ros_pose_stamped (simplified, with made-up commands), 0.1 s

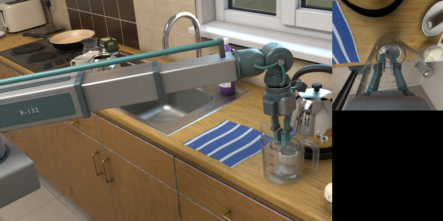R 680 -507 1007, 0 -11 -99, 0 -99 11, 11. Camera -141 -1079 1615, 55 71 -45, 75 -65 -10
pose: {position: {x: 0.6801, y: -0.5068, z: 1.0066}, orientation: {x: 0.999, y: 0.000, z: -0.001, w: 0.054}}
gripper: {position: 0.0112}

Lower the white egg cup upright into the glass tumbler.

pose: {position: {x: 0.6792, y: -0.5065, z: 1.0606}, orientation: {x: 0.999, y: 0.000, z: -0.001, w: 0.054}}
gripper: {position: 0.0512}
